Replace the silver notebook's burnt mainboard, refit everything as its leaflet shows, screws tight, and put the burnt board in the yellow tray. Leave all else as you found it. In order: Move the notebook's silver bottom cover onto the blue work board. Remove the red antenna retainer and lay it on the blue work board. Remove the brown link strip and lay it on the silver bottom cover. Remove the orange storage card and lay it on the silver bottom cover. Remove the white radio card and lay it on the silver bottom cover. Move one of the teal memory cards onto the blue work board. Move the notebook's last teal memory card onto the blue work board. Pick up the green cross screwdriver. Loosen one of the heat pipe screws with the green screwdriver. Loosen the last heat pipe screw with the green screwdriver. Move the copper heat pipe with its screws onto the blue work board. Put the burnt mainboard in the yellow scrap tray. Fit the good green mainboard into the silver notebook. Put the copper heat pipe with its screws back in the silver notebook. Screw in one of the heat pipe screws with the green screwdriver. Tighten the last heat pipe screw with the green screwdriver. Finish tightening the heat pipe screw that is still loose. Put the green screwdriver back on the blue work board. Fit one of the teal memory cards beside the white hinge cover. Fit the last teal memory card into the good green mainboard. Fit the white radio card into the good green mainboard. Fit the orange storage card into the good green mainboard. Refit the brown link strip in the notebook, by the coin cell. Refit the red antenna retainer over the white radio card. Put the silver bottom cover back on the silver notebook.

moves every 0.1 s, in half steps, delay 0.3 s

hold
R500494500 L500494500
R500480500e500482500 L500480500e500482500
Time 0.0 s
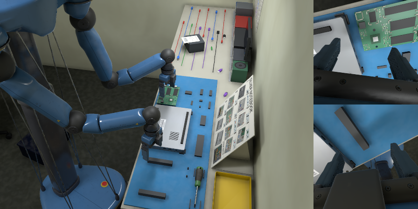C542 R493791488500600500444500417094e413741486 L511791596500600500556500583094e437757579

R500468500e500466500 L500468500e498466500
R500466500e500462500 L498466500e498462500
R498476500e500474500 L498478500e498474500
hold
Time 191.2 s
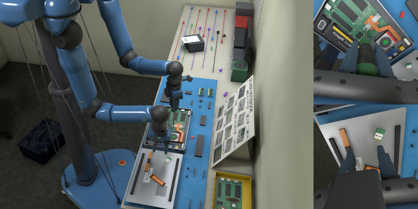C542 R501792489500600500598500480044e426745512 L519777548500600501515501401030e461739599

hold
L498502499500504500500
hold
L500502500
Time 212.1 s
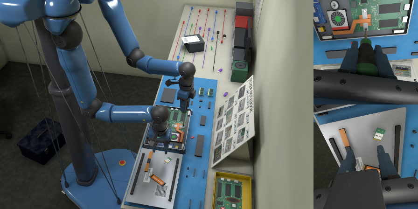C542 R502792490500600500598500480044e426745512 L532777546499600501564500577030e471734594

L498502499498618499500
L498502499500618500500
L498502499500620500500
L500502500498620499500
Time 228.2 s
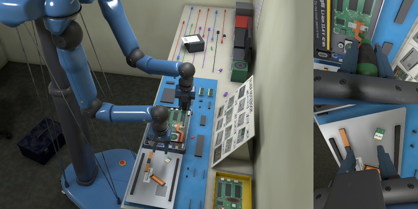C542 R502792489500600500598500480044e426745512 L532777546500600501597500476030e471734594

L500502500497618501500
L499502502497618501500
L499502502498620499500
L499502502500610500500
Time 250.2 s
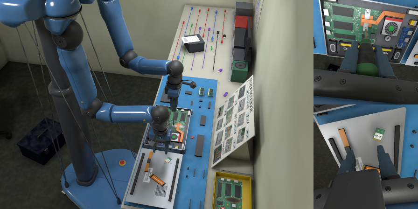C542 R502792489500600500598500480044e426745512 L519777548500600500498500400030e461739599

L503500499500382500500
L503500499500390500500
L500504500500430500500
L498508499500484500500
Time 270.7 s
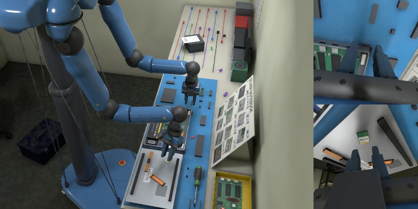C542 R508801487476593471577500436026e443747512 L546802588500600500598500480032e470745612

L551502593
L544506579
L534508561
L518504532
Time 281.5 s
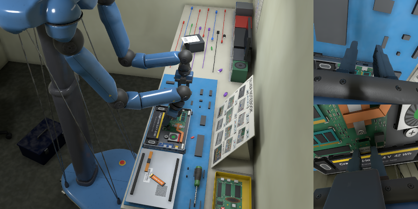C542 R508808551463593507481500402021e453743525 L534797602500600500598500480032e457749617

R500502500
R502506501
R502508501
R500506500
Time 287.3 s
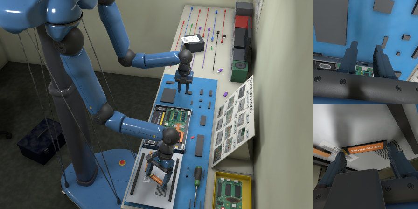C542 R496807459472591468575500434084e438748506 L534797602500600500598500480032e457749617

hold
R500496500
R500490500
R500484500
R499480506500502500500
R503484532501512498500
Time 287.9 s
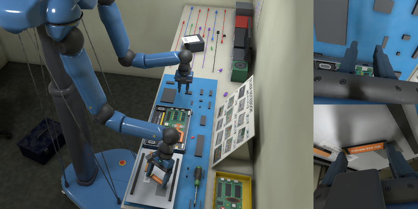C542 R496806459472591468575500434079e438748506 L534797602500600500598500480032e457749617

R507492562502522496500
R509494587502526496500
R512496600502526496500
R514498607502528495500
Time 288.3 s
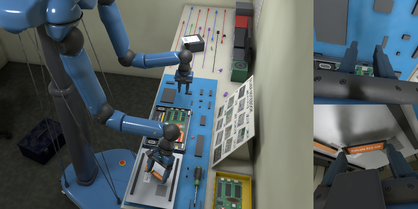C542 R497803466471591471569499428079e438749508 L534797602500600500598500480032e457749617

R514498607501528492500
R512498606503528488500
R512498606505528485500
R512500606505528485500
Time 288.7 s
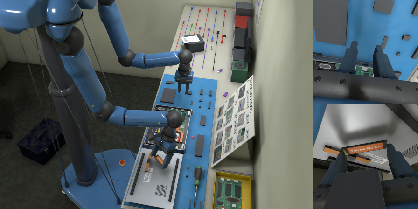C542 R499803486470593477555497416079e438749511 L534797602500600500598500480032e457749617

R514500607508528488500
R514500607510526493500
R514500607510526498500
R515500608510528502500
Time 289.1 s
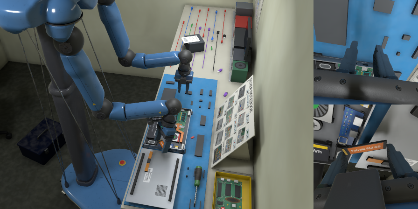C542 R502802509476596485536494407079e436749515 L534797602500600500598500480032e457749617

R515500608510528507500
R515500608506528511500
R515502608502528516500
R515502608500528520500
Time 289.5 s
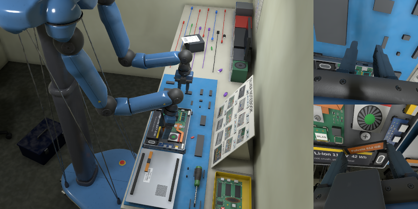C542 R505803532474596496516500401079e440748519 L534797602500600500598500480032e457749617

R514502605499528517500
R513502589499528513500
R508504569501526507500
R504512539501516503500
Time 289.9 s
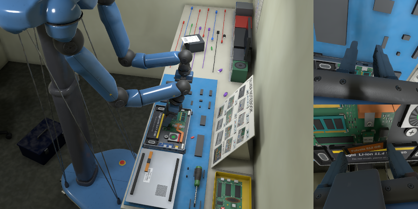C542 R508803558461592503493500400079e456741530 L534797602500600500598500480032e457749617

R501520512
R500518500
R501512498
hold
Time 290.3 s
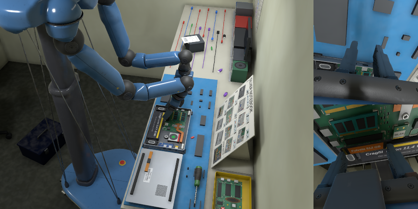C542 R510806568458590507481499402079e462737534 L534797602500600500598500480032e457749617

hold
hold
hold
R500504500
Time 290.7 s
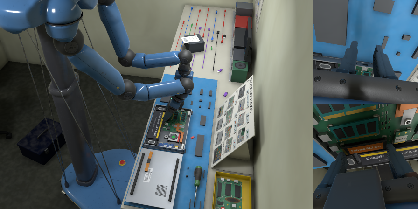C542 R510808568458591508480499402079e462737534 L534797602500600500598500480032e457749617

R500506500
R502506501
R502506501
R500506500
R500506500
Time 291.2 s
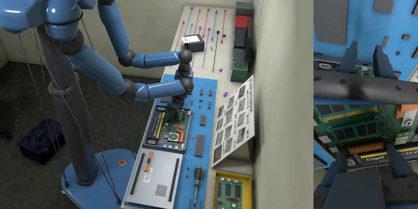C542 R510809568458591508480500402079e462736534 L534797602500600500598500480032e457749617

hold
hold
hold
R500502500
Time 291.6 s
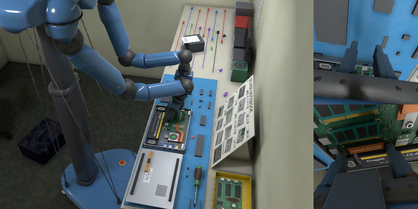C542 R510809568458591508481500402079e463736534 L534797602500600500598500480032e457749617

R500498500
hold
hold
hold
R500498500501500498505
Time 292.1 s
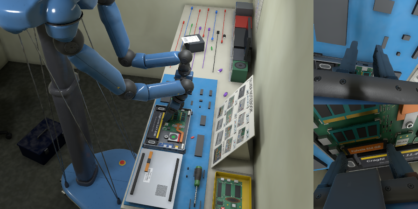C542 R510809568458590508480499402079e462736534 L534797602500600500598500480032e457749617

hold
hold
hold
hold
hold
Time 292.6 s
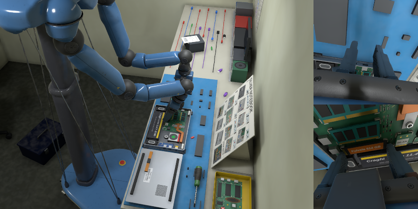C542 R510809568459591508480500402079e462737534 L534797602500600500598500480032e457749617

R498488499
R500468500
R496464485499500497460
R486476457499500493460
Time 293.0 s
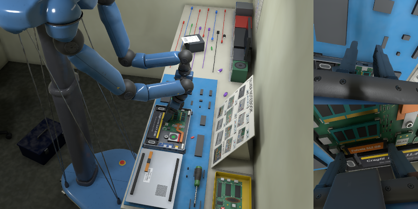C542 R510809568459591508481500402084e462737534 L534797602500600500598500480032e457749617

R479486429499500488460
R475490410498500484460
R471492399497500481469
R469494398498500479500
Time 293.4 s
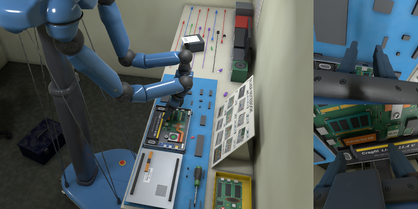C542 R509803563461592508480500402079e457740531 L534797602500600500598500480032e457749617

R471496399497500483500
R471496399495500487500
R472496400493500490500
R472498400494500493500
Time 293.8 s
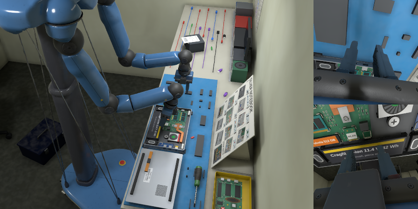C542 R503801543475597507480502402042e440748521 L534797602500600500598500480032e457749617

R471498397495500491500
R471498397496500489500
R471500397495500487500
R471502399495500487500
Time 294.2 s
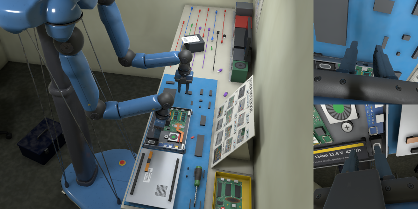C542 R497800521483598504480501402034e427751515 L534797602500600500598500480032e457749617

R475504408495500487500
R481506424495498487500
R487506450496498489500
R495504478
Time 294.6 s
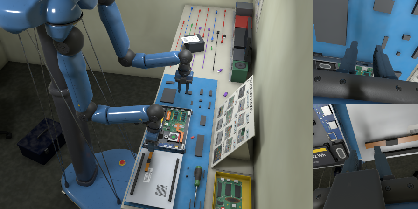C542 R491800499492600502480501402034e418752515 L534797602500600500598500480032e457749617

hold
hold
hold
R500514500
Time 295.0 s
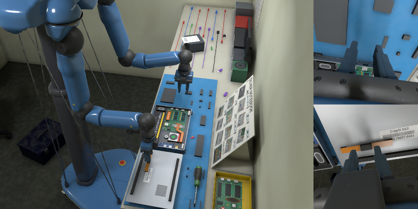C542 R488801487500600500481500402034e414752516 L534797602500600500598500480032e457749617

R500528500
R500528500
R500520500
R500512500
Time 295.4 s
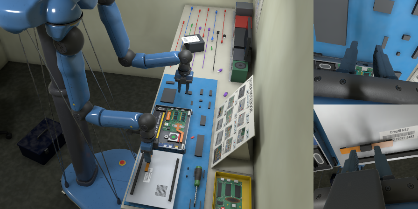C542 R488803487500600500481500402034e414752516 L534797602500600500598500480032e457749617

R499506502
R500502500
hold
hold
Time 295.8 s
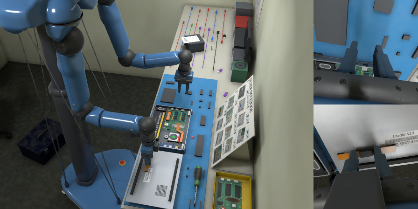C542 R488807487499600500481500402034e414752516 L534797602500600500598500480032e457749617

R500500500501502498490
hold
R498500499500500500500
hold
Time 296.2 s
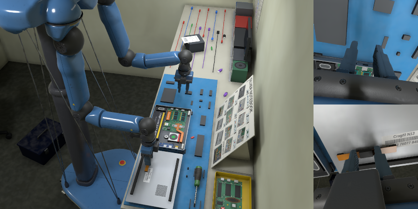C542 R488807487500600500480500402034e414752516 L534797602500600500598500480032e457749617

R500500500
hold
R500500500500500500497
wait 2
R500496500
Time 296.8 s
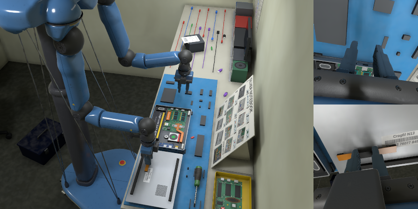C542 R488807487500600500480500402026e413752516 L534797602500600500598500480032e457749617

R500492500
R500484500
R502480505
R509482528
R520488553
R528492574
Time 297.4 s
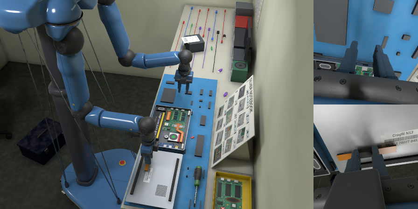C542 R488805487500600500480500402025e413752516 L534797602500600500598500480032e457749617

R534496585
R536498591
R536500591
R536502591
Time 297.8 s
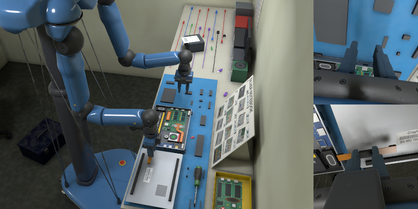C542 R493802500500600500480500402026e415752515 L534797602500600500598500480032e457749617

R535502588
R529504577
R524508559
R514518533
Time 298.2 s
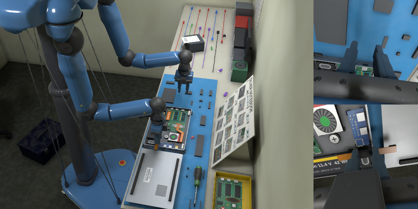C542 R500802517500600500480500402025e420751515 L534797602500600500598500480032e457749617

R504524511
R500520500
R499512497
hold
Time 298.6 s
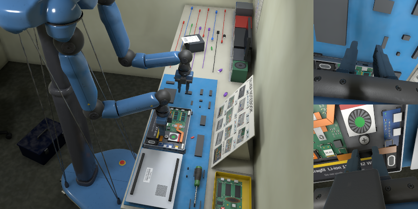C542 R505805530500600500480500402025e426751517 L534797602500600500598500480032e457749617

hold
hold
R500502500
R500506500
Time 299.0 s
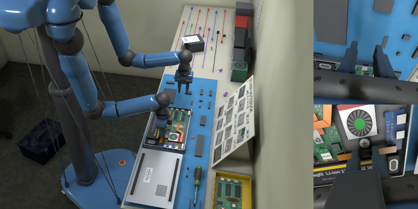C542 R505808530500600500480500402025e426751517 L534797602500600500598500480032e457749617

R500508500
R500506500
R500504500
R500506500
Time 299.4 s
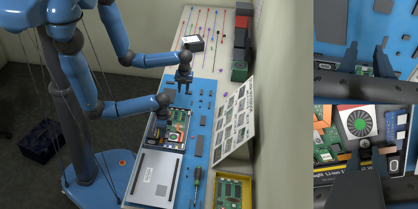C542 R505809530500600500480500402025e426751517 L534797602500600500598500480032e457749617

hold
hold
R500502500
R500498500
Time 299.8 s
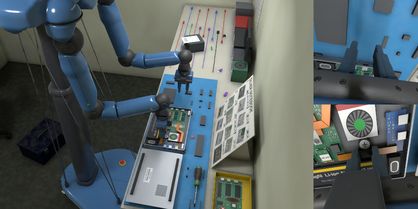C542 R505809530500600500480500402026e426751517 L534797602500600500598500480032e457749617

hold
hold
hold
R500498500500500500509
hold
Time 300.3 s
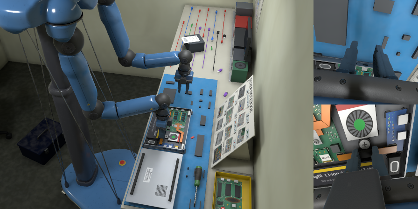C542 R505809530500600500480500402026e426751517 L534797602500600500598500480032e457749617

hold
hold
hold
hold
R500490500
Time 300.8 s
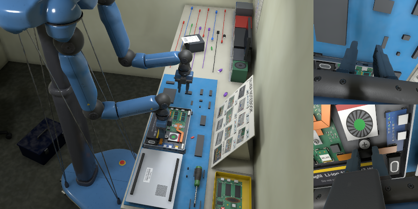C542 R505809530500600500480500402031e426751517 L534797602500600500598500480032e457749617

R500474500
R517468501500488500481
R546476501500466500500
R572484500500452500500
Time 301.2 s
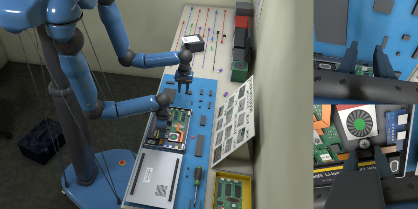C542 R505808530500600500480500402034e426751517 L534797602500600500598500480032e457749617

R593490498500450500500
R604494498498450499500
R607496500498448499500
R597500499500448500500
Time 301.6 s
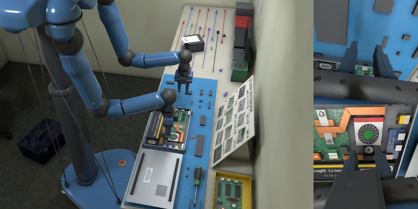C542 R516803530500600500506500400031e440748519 L534797602500600500598500480032e457749617

R577506499501450498500
R548508500501462498500
R520504500501482498500
hold
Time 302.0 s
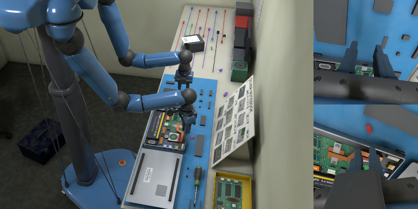C542 R536803530499600500540500408015e457741520 L534797602500600500598500480032e457749617

hold
R499498502498500499500
hold
R500516500
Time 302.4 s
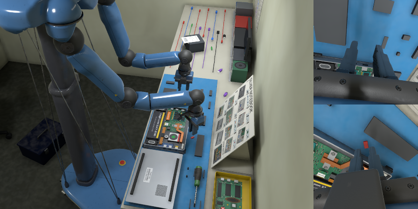C542 R543804530500600500555500417015e464738521 L534797602500600500598500480032e457749617

R501542498500502500500
R501548498
R500534500
R500518500
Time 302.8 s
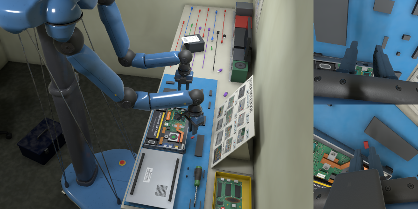C542 R543805530500600500555500417015e464738521 L534797602500600500598500480032e457749617

R500510500
hold
hold
R500500500500500500493
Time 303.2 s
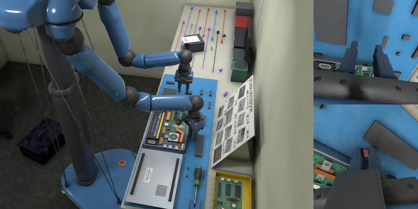C542 R543813530500600500555500416015e466737521 L534797602500600500598500480032e457749617

hold
hold
hold
hold
hold
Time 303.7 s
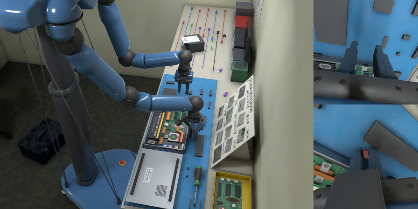C542 R543814530500600500555500416015e466736521 L534797602500600500598500480032e457749617

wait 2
R500496500
R500488500
R497464501
R494446504500496500500
R475458517500478500500
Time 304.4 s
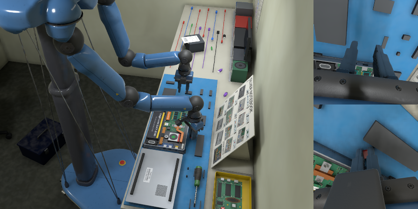C542 R543813530500600500555500416010e465737521 L534797602500600500598500480032e457749617

R453478532500458500500
R432492544500450500500
R421496554499448502500
R416500556499446502500
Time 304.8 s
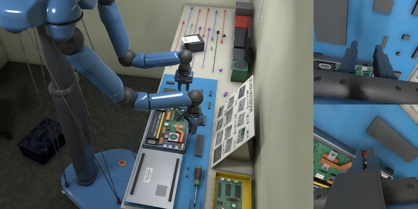C542 R541805531500600500560499420010e462739521 L534797602500600500598500480032e457749617

R419504554500446500500
R431508546502448501500
R450510534501452503500
R472514518499470502500
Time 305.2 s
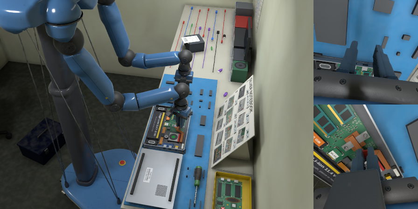C542 R523804544501600499589499454010e443747523 L534797602500600500598500480032e457749617

R490518507
R499514502
R502508501
hold
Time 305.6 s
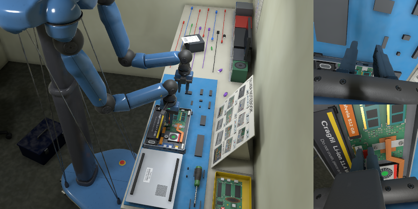C542 R513806550500600499598500481010e438748523 L534797602500600500598500480032e457749617

hold
hold
R498502499
R498506499500502500500
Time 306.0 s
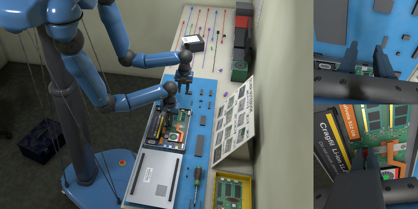C542 R514808550500600499598500481010e438748523 L534797602500600500598500480032e457749617

R500508500
R500506500
R500506500
R500506500
hold
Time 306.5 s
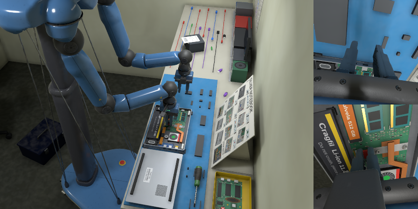C542 R513809550500600499598500480010e438748523 L534797602500600500598500480032e457749617

hold
hold
R500502500
R500498500
